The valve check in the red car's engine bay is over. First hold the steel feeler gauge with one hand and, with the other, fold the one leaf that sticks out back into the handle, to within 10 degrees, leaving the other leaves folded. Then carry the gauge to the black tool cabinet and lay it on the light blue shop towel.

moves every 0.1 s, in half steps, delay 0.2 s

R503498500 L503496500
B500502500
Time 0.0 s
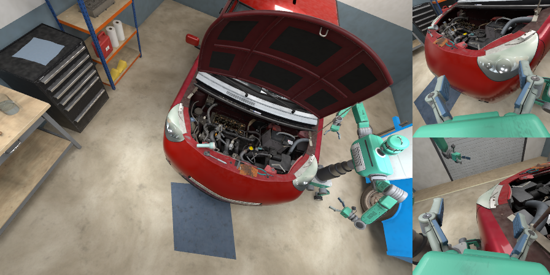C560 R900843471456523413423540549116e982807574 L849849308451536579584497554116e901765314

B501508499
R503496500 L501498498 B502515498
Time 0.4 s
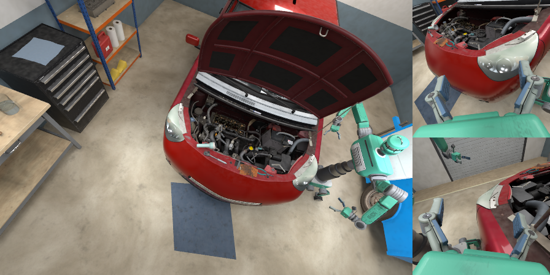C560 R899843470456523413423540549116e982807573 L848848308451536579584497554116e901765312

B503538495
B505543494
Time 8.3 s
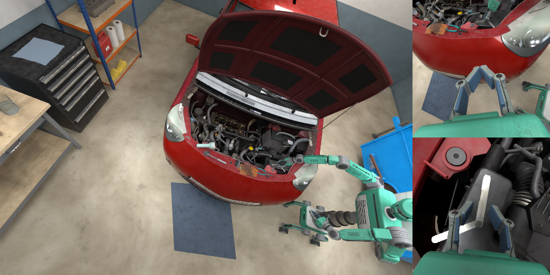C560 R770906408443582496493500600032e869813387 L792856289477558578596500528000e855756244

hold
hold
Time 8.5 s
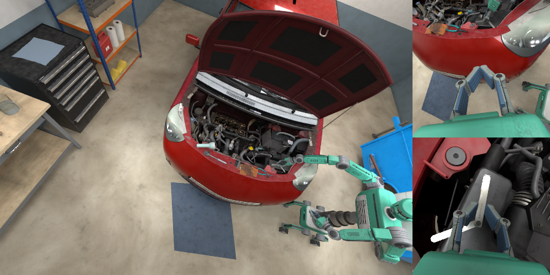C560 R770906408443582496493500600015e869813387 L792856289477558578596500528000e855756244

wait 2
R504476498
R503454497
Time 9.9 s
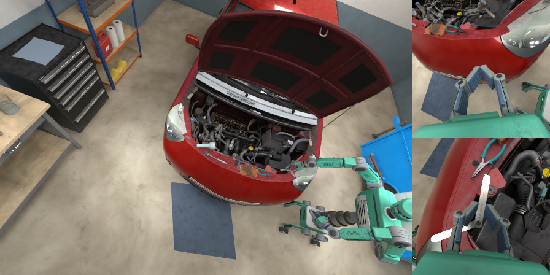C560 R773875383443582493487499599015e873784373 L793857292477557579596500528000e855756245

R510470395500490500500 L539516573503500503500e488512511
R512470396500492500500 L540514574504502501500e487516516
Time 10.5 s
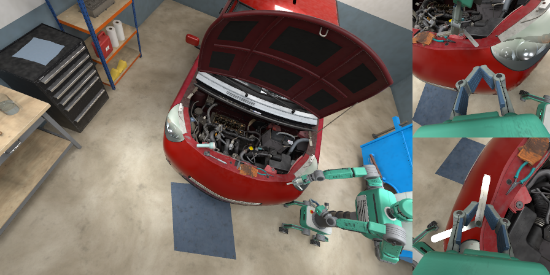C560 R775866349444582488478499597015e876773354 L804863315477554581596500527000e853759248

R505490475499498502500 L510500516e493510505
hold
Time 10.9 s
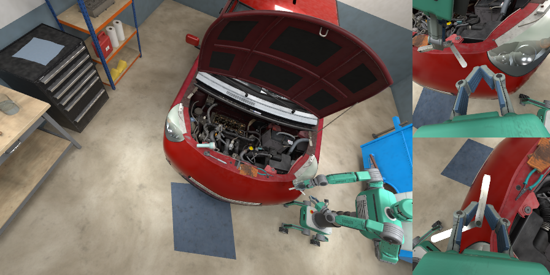C560 R776864340445582487476499597015e878771347 L807864320477553582596500528000e852761250

hold
hold
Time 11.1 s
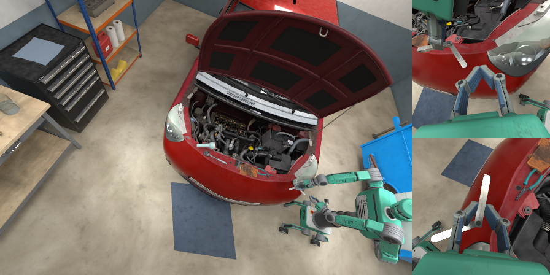C560 R776864340444582486475500597015e878771347 L807864321477553582596500527000e852761250

hold
R503496503 L504496501
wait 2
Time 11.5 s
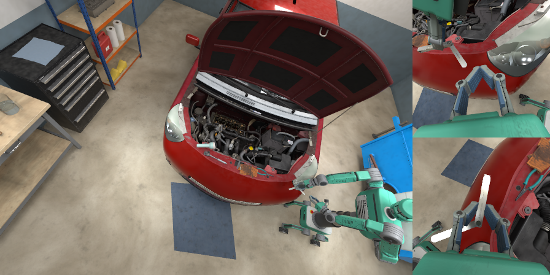C560 R776864340444582486475500597015e878771347 L807864320477553582596500527000e852761250

hold
L495506519
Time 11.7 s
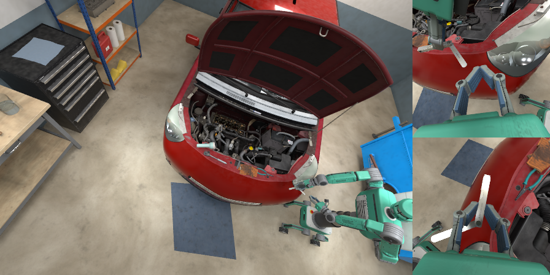C560 R776864340444582486475500597015e878771348 L807864321477553582596500527000e852761250

L487514538e474528513
R502496501 L474516538e458534497
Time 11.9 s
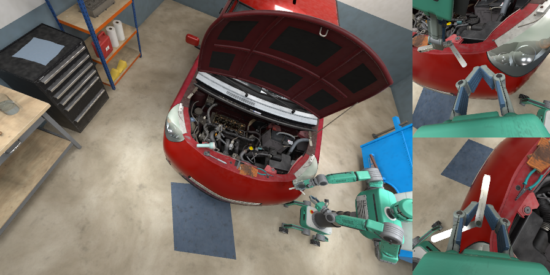C560 R776864340444582486475500597015e878771348 L807864321477553582596500528000e852761250

L463510524e453534485
L456502497503504503500e450530467
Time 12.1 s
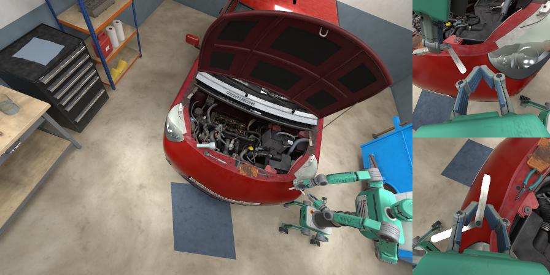C560 R776864340444582486475500597015e878771348 L805867326477553582596500527000e850763251

L452496477503508503500
L447496473503510503500
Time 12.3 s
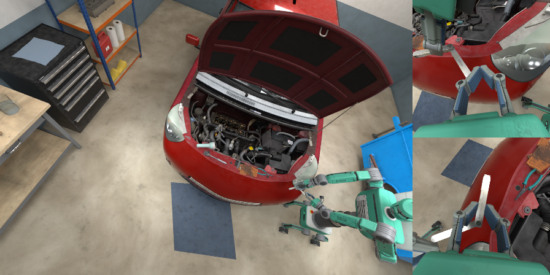C560 R776864340444582486475500597015e878771348 L802868328477553582596500527000e845767250

L444498480504512501500
L441498490504512501500e459542472
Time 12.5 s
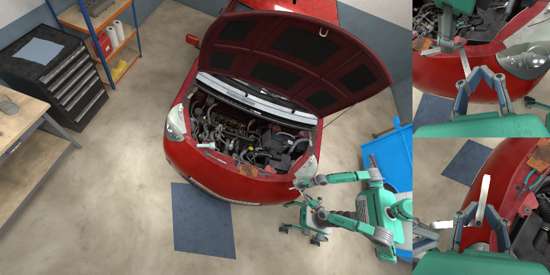C560 R776863340444582486475500597015e878771348 L795868325480552583597500524000e840769244

L440498498503510500500e469542493
L451496507503510500500e477538507
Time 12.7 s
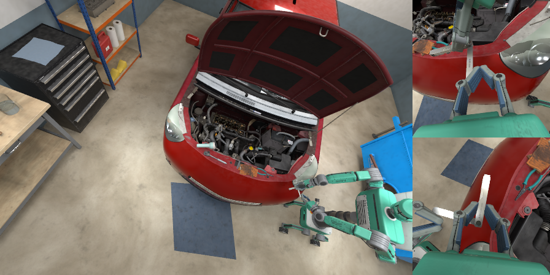C560 R776864340444582486475499597015e878771348 L788868323483550585598500519000e835773239

L462496508503508503500
L479496506
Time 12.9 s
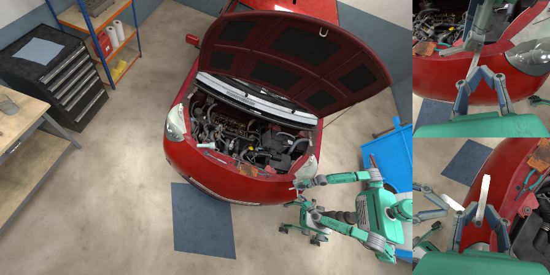C560 R776864340444582486475499597015e878771347 L781868323487549586599500515000e831777238

hold
L504496501500500500500
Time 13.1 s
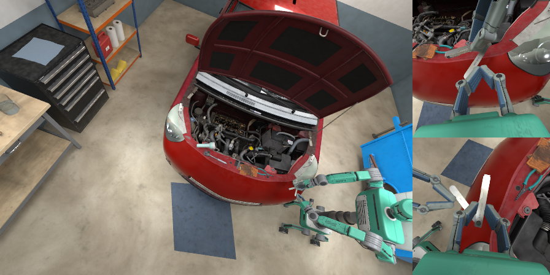C560 R776863340444582486475499597015e878771348 L777868324489548587599500512000e830780239

L504496501
hold
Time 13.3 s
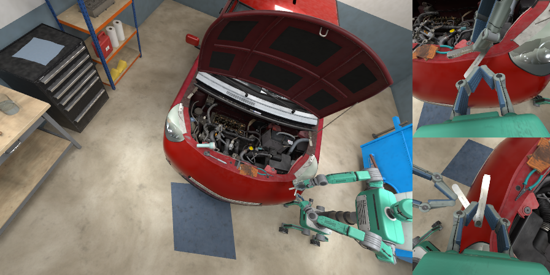C560 R776863340444582486475500597015e878771348 L777868324489548587599500512000e829780239

hold
hold
hold
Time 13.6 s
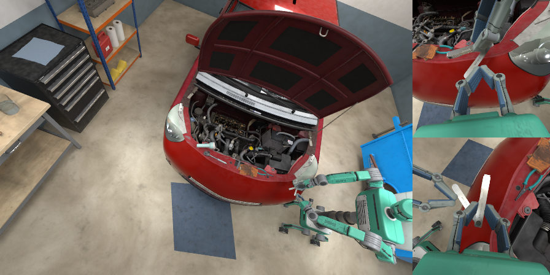C560 R776863340444582486475500597015e878771348 L777868324489548587599500512000e829780239

L504496501
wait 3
L487496510503504500500
L472496519504508501500
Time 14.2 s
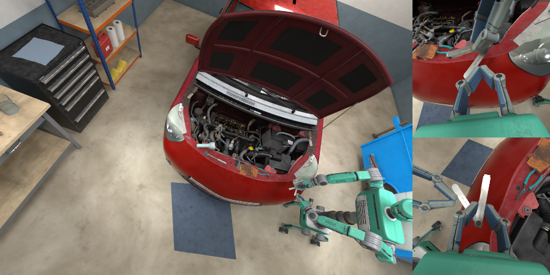C560 R776863340444582486475500597015e878771348 L777868324489548587599500512000e829780239

L471500520502508501500
L479498519502506501500
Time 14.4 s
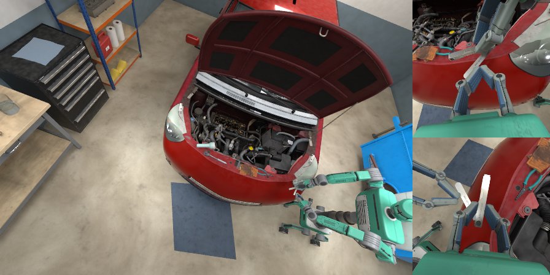C560 R776863340444582486475499597015e878771348 L775867326491547588599500510000e829782239

L485496519503506500500
L488496518
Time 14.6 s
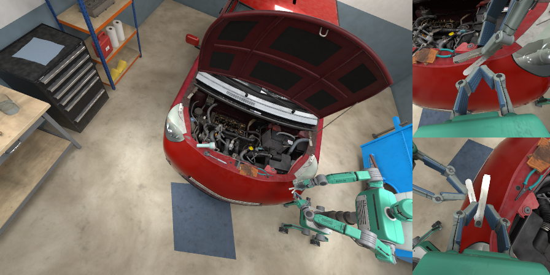C560 R776864340444582486475500597015e878771348 L771868328494547588600500507000e828785242

L489496520502504501500
L490496518502504501500
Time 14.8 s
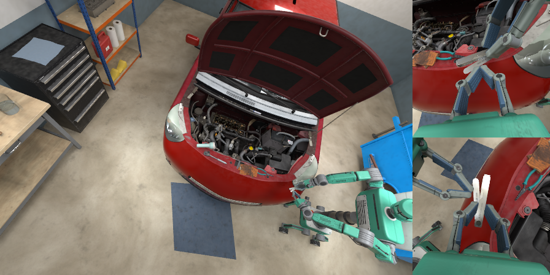C560 R776863340444582486475499597015e878771348 L769868330496546589600500505000e827788243

L497496510
hold
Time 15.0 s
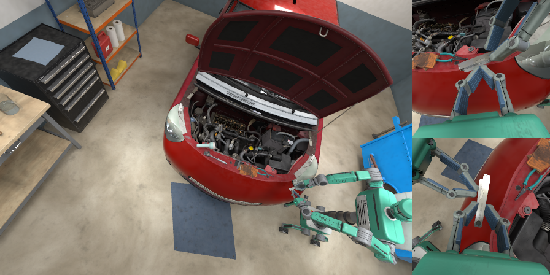C560 R776863340444582486475499597015e878771348 L768868332497545589600500503000e826790245

hold
L503496500
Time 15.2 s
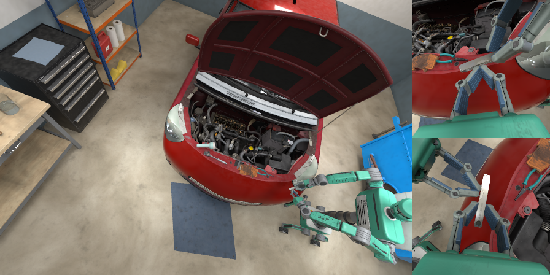C560 R776864340444582486476499597015e878771348 L768868333498545589600500503000e826792246

L503496497
L509488476
R506494502 L518476450500500500510
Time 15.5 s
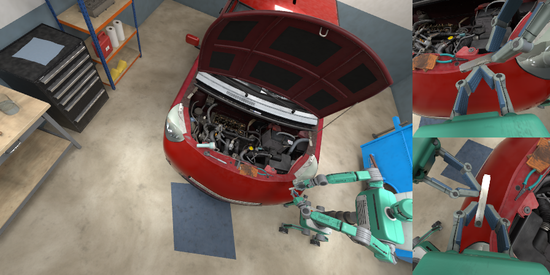C560 R776863340444582486476499597015e878771348 L768868333497545589600500503000e826792246

R517476511500504500500 L533458437496496499508e519438467
R531458522500508500500 L546440437488492498517
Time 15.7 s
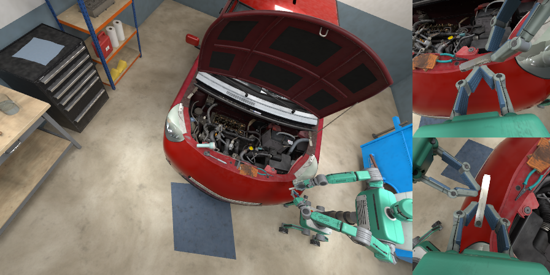C560 R776864340444582486475500597015e878771348 L768867331497545589600500503000e826790244

R546440535501510498500 L557428446481488498500
R556428543500512497500 L562422452478486495517
